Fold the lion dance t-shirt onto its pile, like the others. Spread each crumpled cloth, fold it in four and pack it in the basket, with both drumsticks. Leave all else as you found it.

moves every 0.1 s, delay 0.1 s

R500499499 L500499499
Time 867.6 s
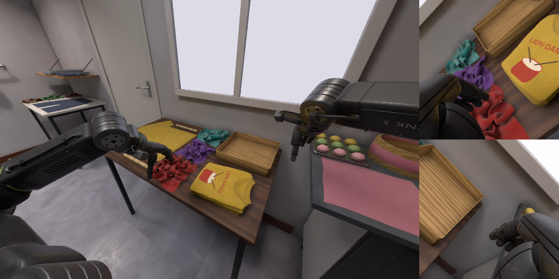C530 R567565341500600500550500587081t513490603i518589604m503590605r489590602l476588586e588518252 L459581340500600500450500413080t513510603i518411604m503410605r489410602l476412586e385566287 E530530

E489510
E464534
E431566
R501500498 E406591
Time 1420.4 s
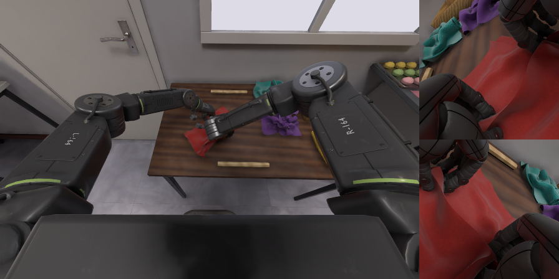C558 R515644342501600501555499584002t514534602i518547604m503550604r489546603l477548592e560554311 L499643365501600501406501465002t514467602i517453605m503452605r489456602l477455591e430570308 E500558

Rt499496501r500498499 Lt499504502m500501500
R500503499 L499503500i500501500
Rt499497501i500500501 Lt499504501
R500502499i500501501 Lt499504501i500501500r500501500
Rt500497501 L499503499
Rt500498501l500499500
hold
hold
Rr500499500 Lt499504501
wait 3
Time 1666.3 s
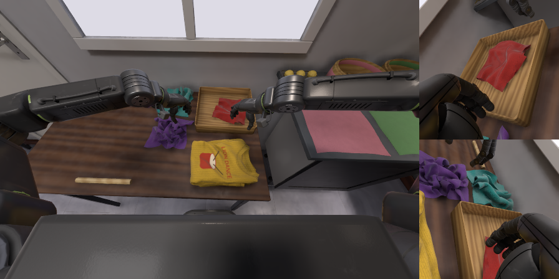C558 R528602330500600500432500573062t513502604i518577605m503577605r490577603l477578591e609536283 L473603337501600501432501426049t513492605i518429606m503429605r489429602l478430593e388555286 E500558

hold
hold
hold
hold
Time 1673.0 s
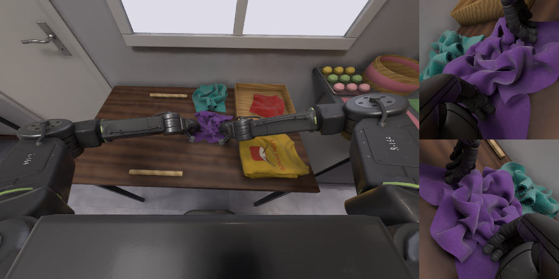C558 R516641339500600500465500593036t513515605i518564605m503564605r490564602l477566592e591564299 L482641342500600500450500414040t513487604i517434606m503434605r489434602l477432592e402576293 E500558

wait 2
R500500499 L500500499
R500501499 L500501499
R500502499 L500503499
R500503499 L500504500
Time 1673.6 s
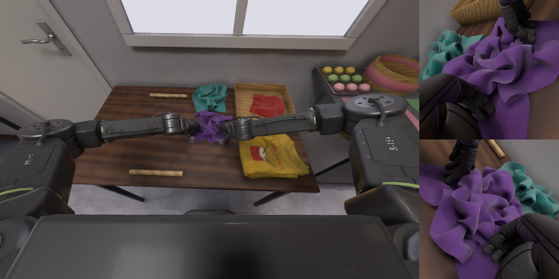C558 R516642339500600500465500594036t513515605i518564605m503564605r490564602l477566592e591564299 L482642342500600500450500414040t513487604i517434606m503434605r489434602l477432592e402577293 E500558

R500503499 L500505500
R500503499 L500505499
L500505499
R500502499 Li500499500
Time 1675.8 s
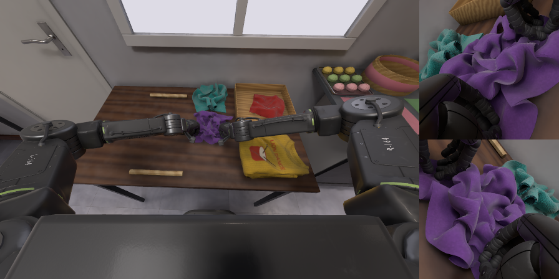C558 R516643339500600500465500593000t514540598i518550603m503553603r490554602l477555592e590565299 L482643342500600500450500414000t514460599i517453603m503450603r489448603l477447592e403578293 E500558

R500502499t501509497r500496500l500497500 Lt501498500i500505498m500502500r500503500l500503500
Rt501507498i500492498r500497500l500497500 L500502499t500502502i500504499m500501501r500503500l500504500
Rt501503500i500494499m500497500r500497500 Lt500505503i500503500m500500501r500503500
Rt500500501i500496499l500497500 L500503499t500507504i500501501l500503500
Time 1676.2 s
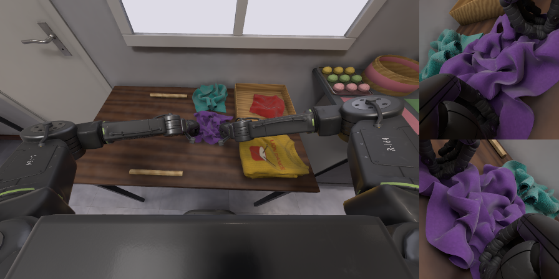C558 R516643339500600500465500593000t514540599i517550604m503551604r490549602l477551592e590565300 L482643342500600501450501414000t513457598i517452603m503453603r489452603l477450592e403578293 E500558

Rt500497502i500497500r500498500 Lt500507503m500499501r500502500
Rt500496502i500499501m500499501r500498500l500498500 L500504499t500506503i500499501r500502500l500502500
Rt500495502i500500501r500498500 Lt500511503i500494502m500495502r500493500l499495500
Rt500496502i500501501r500498500l500498500 Li500492502m500494502r500494499l500495500
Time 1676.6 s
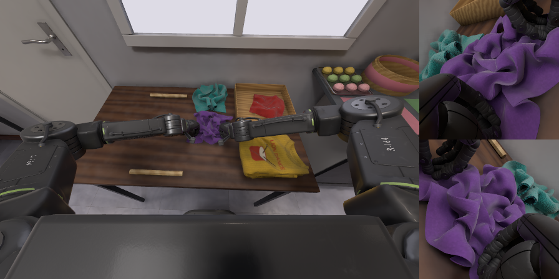C558 R516643339500600500465500593000t513537602i517547604m503549604r490547602l477548592e590565300 L482643342500600501450501414000t513465602i517453604m503452604r489455603l477453592e403578293 E500558

R500500500500500500500r500498500 L500500500500500500500t500509502i500491502m500494502r500493500l500494500
L500500500t500508502i501491502m500494502r500497500l500496500
Rl500499500 Lt500508502i501492502m500494502
Rt500499500i501500500m500499500r500499500 Lt500507501i501494501m500495501
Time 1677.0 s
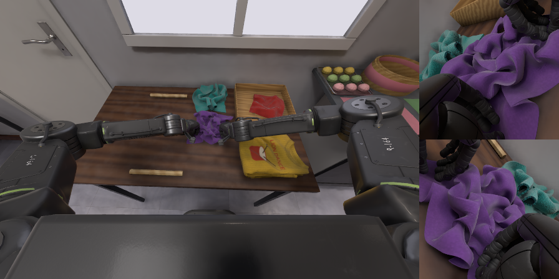C558 R516643340500600500464499593000t513535603i517547605m503548605r490544602l477546592e590565300 L482642343500600501450501414010t513471604i517449605m503449605r489447602l477447592e403578293 E500558

Li500495501
Lt500505501
hold
Rt499498501i500501500m500501500
Li500498500m500500501
Rt499497501m500501501 Lm500501500
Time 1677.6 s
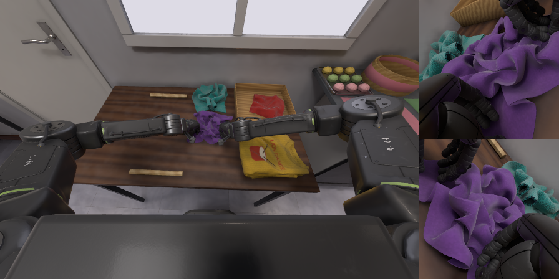C558 R516643339500600500465500593001t513534603i518547604m503548604r490543602l476546592e590565300 L482642342500600501450501414018t513475605i518444606m503445606r489447602l477446592e403578293 E500558

Ri500501501 Li500499500
Li500502500m500501500
R500500499501500500500t500496501i500502500m500502500r500501500l500501500 L500500499t500508500i500498500m500496500r500495500l500494500
R500500499502500501500t500489502i500510501m500510501r499511501l498510502 L500498499499500500500t500515499i500492499m500489499r500489500l500490500
R501500498503500501500t500478502i500520501m500516501r499521501l499517502 L500496498t500522498i500484499m500483499r500489500l499485500
Rt500475501i500521501m500518501r500523500l501524500 L500495498t500525497i500482499m500484499r500487500l500484500
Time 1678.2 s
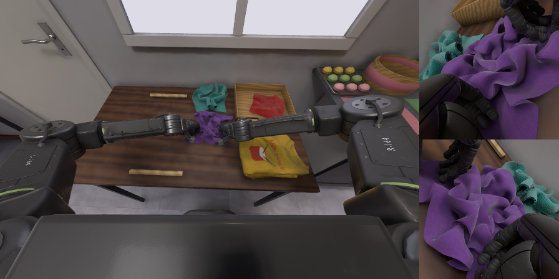C558 R516643339499600501465499593006t513532604i518550605m503550605r489546603l476548592e590565299 L482642342500600501450501414026t513481605i518442605m503442605r489442602l477440592e403578293 E500558

R501501497t500476500i500519499m500516500l502519498 Lt500510499i500489500m500490500r500488500
Rt500481498i500509499m500516499r501510499 L499497498t500500501
Rt500485498m500510499r500507499l501505499 L499499499t500494502
R500501498t500489498m500503500 Lt500496501i500501500
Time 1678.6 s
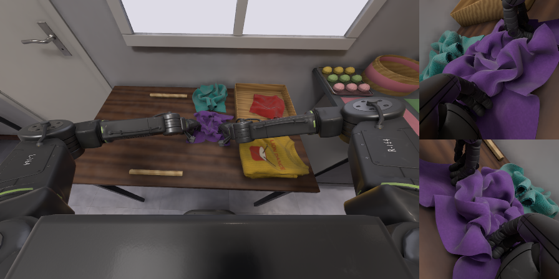C558 R516642339499600503465497593052t513508605i518572605m503571606r489569603l477573592e591566299 L482641342500600500450500414060t513499603i518426605m503426605r489427602l477425592e402577293 E500558

Rt500494499m500501500r500501500
Rt500508501i500496500m500498500r500495500l500495500
R500499499t501520501i499492500m500496500
R500498499499500499500t501529499i499487499m500493499
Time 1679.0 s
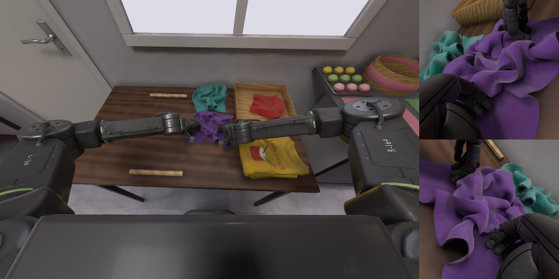C558 R516643339499600503465497593062t512499603i518572605m503575605r489572602l477573592e591566299 L481641342500600500450500414056t513495604i518427605m503426605r489426602l477425592e402577293 E500558

R500497500i500489499m500493499r500498500l500498500
R500496500498500499500t501513498i500492499m500493499r500494500l500494500
R500495500498500499500t500502500i500495500m500493500r500490500l500490500
Rt500497501r500490500l500491500
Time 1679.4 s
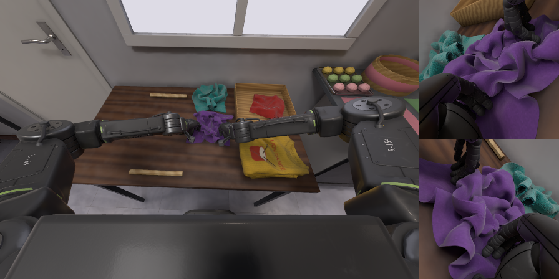C558 R516642339500600502465498593024t513527602i517559604m503567604r489567602l477568592e591565299 L481641342500600500450500414056t513495604i518427605m503426605r489426602l477425592e402577293 E500558

R500497499t499496501m500496501r500493500l500493500
Rt499488502i500509501m500502501r500506500l500507500
Rt499483501i500515501m500509501r500513500l500514500
Rt500484501i500515501m500511501
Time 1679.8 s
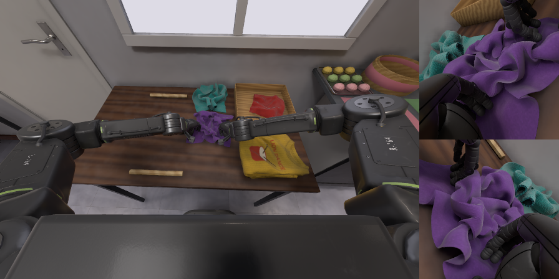C558 R516641339500600500464500593023t513524603i517556604m503562605r489557602l477558592e591564299 L481641342500600500450500414056t513495604i518427605m503426605r489426602l477425592e402577293 E500558

Rm500508500r500509500
Rl500503500
hold
hold
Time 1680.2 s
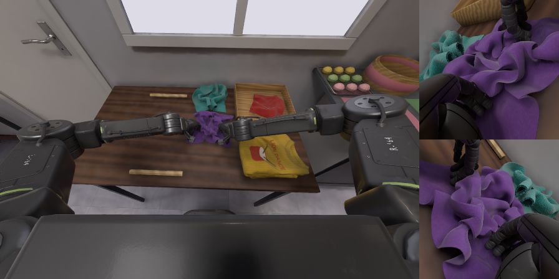C558 R516641339500600500464500593054t513506605i517573606m503573605r489572602l477574592e591564299 L481641342500600500450500414056t513495604i518427605m503426605r489426602l477425592e402577293 E500558

R501499499500499500500 L499499499500501501500
R501499498500498500500 L498499499500502501500
R501499497 L497499499
R501500497500497500500 L497499499500503500500
R500500497500497500500 L497499499500503500500
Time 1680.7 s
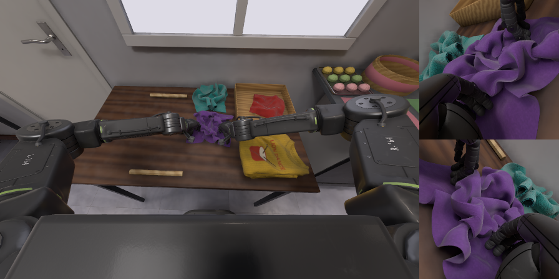C558 R516641338500600500463500593055t513506605i517573606m503573605r489573602l477574592e591564299 L481641342499600500448500414056t513495604i518427605m503426605r489426602l477425592e402576293 E500558

R500500497500497500500 L497499499500503500500
R501499497
R501499497500498501500 L498499499500502500500
hold
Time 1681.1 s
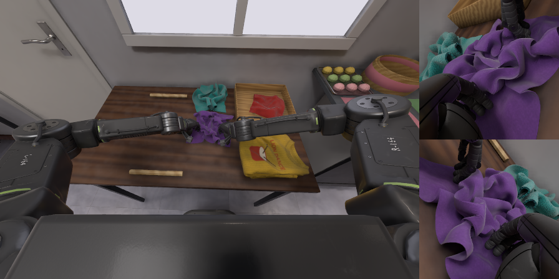C558 R517641338500600500461500592055t513506605i517573606m503573605r489573602l477574592e592564299 L480641342499600500446500416056t513495604i518427605m503426605r489426602l477425592e401576292 E500558

hold
R500500499
hold
hold
hold
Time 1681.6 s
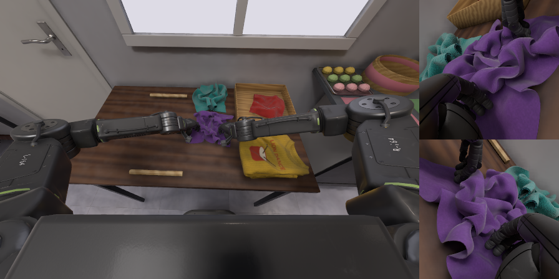C558 R517641337499600500460500591055t513506605i517573606m503573605r489573602l477574592e592564298 L480641342500600500445500416056t513495604i518427605m503426605r489426602l477425592e401576292 E500558

R500500499 L500500499
R500501499 L500502499
R500502499 L500504499
R500503499 L500505499
R500503499 L501505499
R500504499 L501505499
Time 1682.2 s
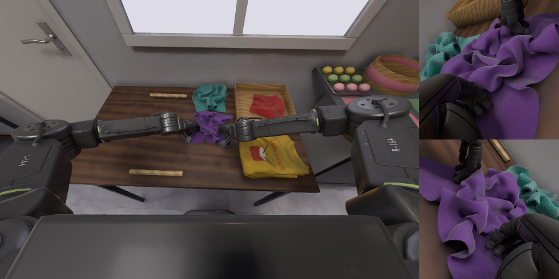C558 R517642337499600500459500591055t513506605i517573606m503573605r489573602l477574592e592564298 L480642342500600500445500416056t513495604i518427605m503426605r489426602l477425592e401576292 E500558

R500504499 L500505499
L500505499m500500501
R500504500 L500504499
Li500500501
